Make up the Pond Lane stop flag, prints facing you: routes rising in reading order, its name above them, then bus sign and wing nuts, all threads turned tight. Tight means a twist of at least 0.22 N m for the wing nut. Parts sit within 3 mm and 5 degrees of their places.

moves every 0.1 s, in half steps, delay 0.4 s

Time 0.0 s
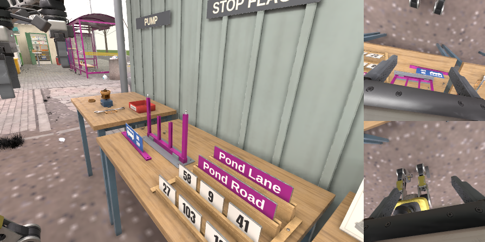C520 R409524357500600500556500417110e399477286 L401514423500600500443500582110e334476446

hold
R500494500 L500494500
R500482500e500482500 L500482500e500482500
R500466500e500464500 L500466500e500464500
R500452500e500454500 L500452500e500454500
R500446500e499454502 L500446500e502454497
R500452500e499456502 L500452500e501456498
R500458500e500458500 L500458500e500458500
R500460500e500458500 L500460500e500458500
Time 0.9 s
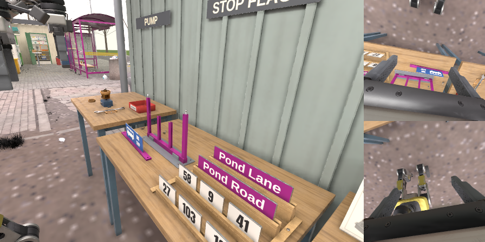C520 R409519357500600500556500417110e399473286 L401509423500600500443500582110e334473445

R500466500e501460498 L500468500e498460503
R500482500e503472499 L500482500e500472504
R500496500
hold
hold
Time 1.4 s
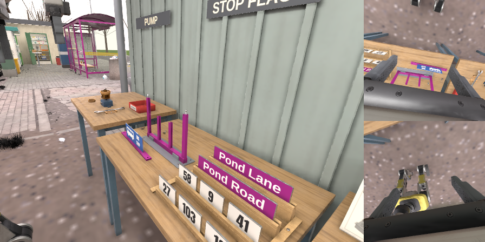C520 R409506358500600500556500417110e399462287 L401496423500600500443500582110e334461445

hold
hold
B500500506
B500500518
B500500527
B500500524
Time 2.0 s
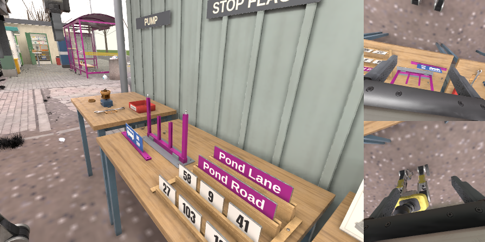C520 R408505357500600500556500417110e399458286 L401495423500600500443500582110e334457446

B502500511
B508500501
B519500498
B532500500
B543500500
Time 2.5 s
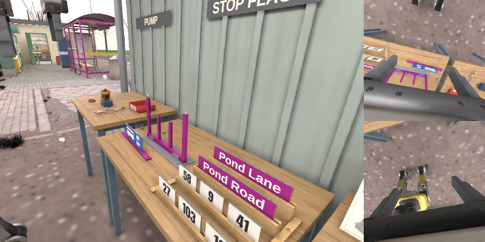C520 R408505363500600500562500421110e403458291 L396495429500600500438500578110e329457446

B551500500
B558500500
B563500501
B566500501
B567500500
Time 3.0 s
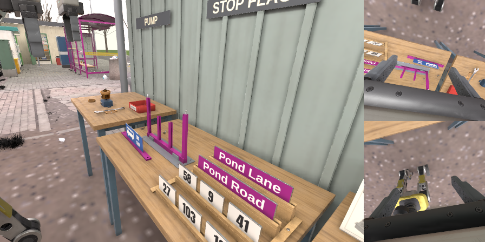C520 R420505372500600500562500421110e413458299 L408495438500600500438500579110e338457454

B566500500
B562500500
B557500500
B549500500
B540500500
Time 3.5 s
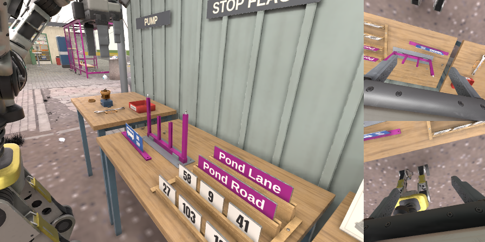C520 R445505392500600500562500421110e440458320 L433495457500600500438500579110e365457475

B530500500
B519500500
B508500500
hold
hold
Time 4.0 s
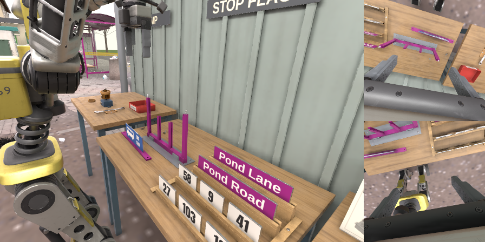C520 R469505411500600500562500421110e463458338 L457495476500600500438500579110e388457492

hold
hold
hold
hold
E499502
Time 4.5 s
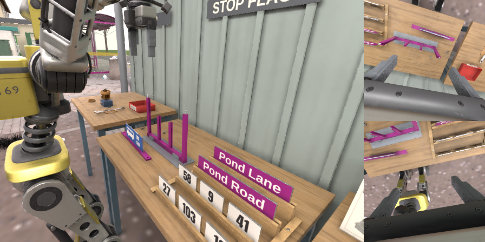C520 R471505412500600500562500421110e466458341 L459495477500600500438500579110e392457496

E495516
E489538
E485554
E486549
hold
hold
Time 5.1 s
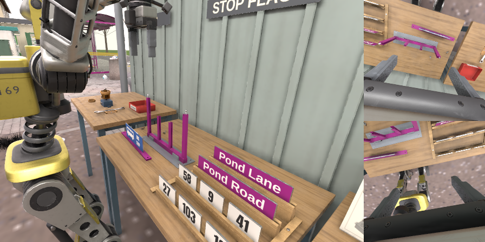C520 R471505412500600500562500421110e466458341 L459495478500600500438500579110e392457496

hold
hold
hold
hold
hold
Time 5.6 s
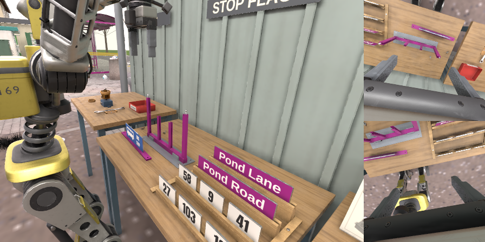C520 R471505412500600500562500421110e467458341 L459495478500600500438500579110e392457496

hold
R504500498500502500500
R510500495501506498500
R515500491502510497500
R520502487502514497500e490502486
R528502482502518497500e487502483
R534502479501520494500e487504480
R538502472504524493500e487508475
R543504465504528493500e484510469
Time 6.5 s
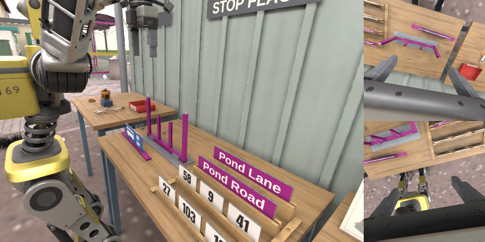C520 R473505411501600501559500419110e466459339 L459495478500600500438500579110e392457496

R546504460504532493500e482512468
R549506455504534493500e482516468
R550510449506536494500e483520463
R551514444506538494500e481522462
R548518441506538494500e481524462
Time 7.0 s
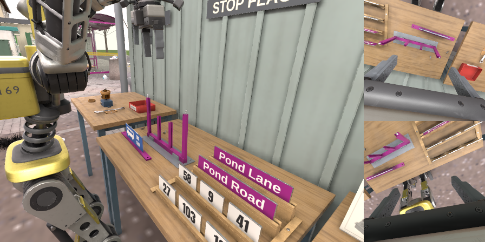C520 R482506405506600503541500409110e463460333 L459495478500600500438500579110e392457496

R546522437507540497500e482528461
R545528434507540497500e485532460
R542534432506540499500e484536462
R538540432506540501500e485540463
R534548434506540501500e487542464
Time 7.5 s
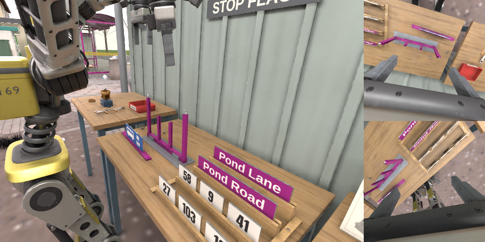C520 R494509392512599505511504401110e458466323 L459495478500600500438500579110e392457496

R531554439505538503500e489542468
R526560443507536504500e493548470
R520564449506534506500e496550472
R516568456503530507500e499550476
R513572463503528507500e503550480
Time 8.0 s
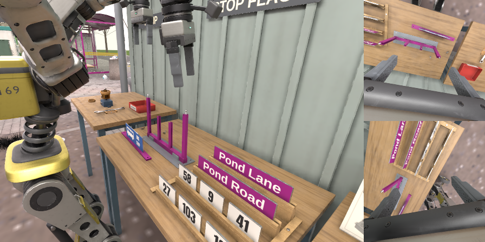C520 R506519373515599507471511405110e454477313 L459495478500600500438500579110e392457496

R509574470502526508500e504552482
R505574477502524508500e507550485
R502574485502522508500e507550488
R501572491500518507500e511546493
R499570497498516508500e515544495
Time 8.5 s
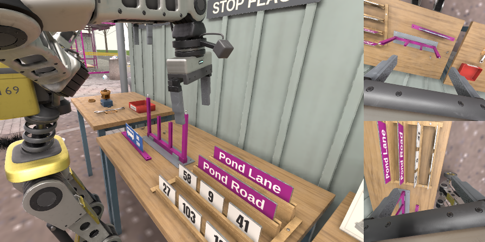C520 R511537360511599508443513419110e453490306 L459495478500600500438500579110e392457496

R496566502498514508500e515542498
R497562505499510506500e517534503
R496558507497508505500e515532502
R495552509495508504500e515530502
R495546511496506502500e517524506
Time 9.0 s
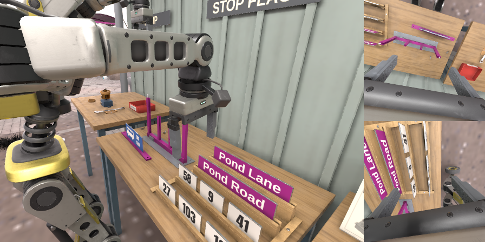C520 R512556356506600508428509431110e456503303 L459495478500600500438500579110e392457496

R495542511496506502500e516522505
R495538511e514524504
R495532511497502501500e513518506
R495528509496502502500e514512504
R496524507496502502500e511512505 Le501500498
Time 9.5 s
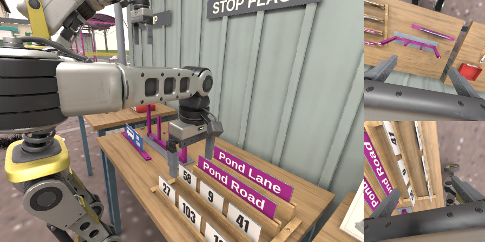C520 R511571358501600505422504437110e460511304 L459495478500600500438500579110e392457496

R498520508497502501500e509508505
R497514505e504508505
R498510503498500499500
R499506502
R499504502
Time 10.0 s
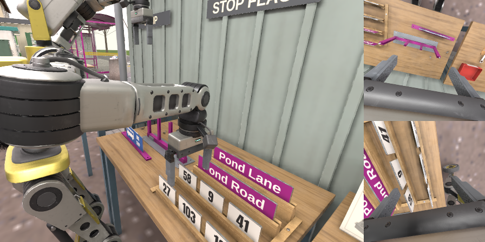C520 R510580361500600501421501439110e464516305 L459495478500600500438500579110e392457495

hold
hold
R500512500500500500460 L503514507500506500460
R500528500499500502460 L507532516499512497460
R500548500499500502460 L511558528498520496460
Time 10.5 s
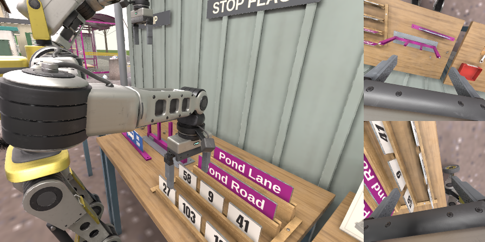C520 R509583362500600500420500440110e465517306 L459495478500600500438500579110e392457495

R500558500500500500460 L515578540497528493476
R500552500 L518592547497534493500e498540548
R500536500 L518594547497536493500e499542547
R500518500 L518594547500536493500e500546545
L519596549500536493500e502550543
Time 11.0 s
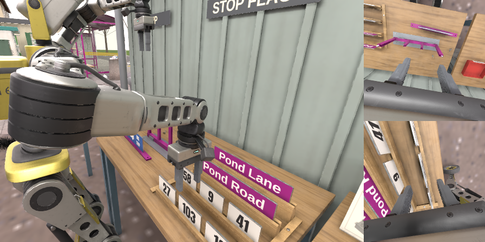C520 R509590362499600500420499440038e466516307 L461504482502600499447502585047e391460500

L520596548498534492500e504554540
L520596548499534490500e503556537
L518596547501536491500e502556534
L517594548501536491500e505556529
L519594549501534491500e505558526
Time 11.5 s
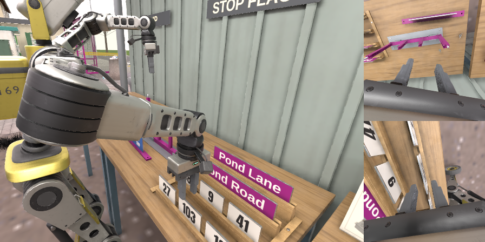C520 R509597362500600500420500440030e469516308 L466529495507600495478506597046e392472512

L520596548501534491500e507562523
L520594548502534489500e509562520
L518596547502536489500e509562515
L518596547504536490500
L518596547505534489500
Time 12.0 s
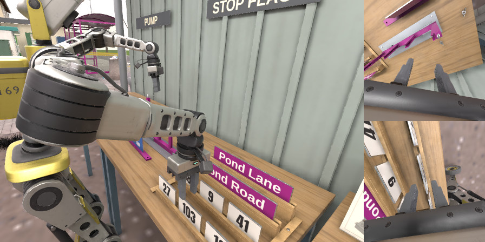C520 R509596362500600500420500440030e468516308 L472555507513599492511507599046e393488521

L515594540504528490500
L512594531502522492500
L511592521501516494500e517554492
L506590513502510497500
L503586507
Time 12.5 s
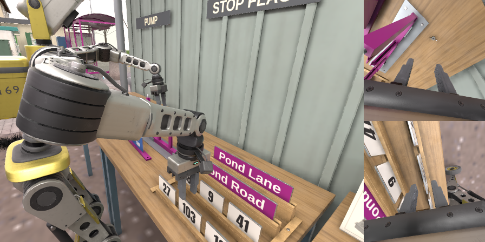C520 R509597362500600500420500440030e469516308 L476581520519597488542503591046e396505525

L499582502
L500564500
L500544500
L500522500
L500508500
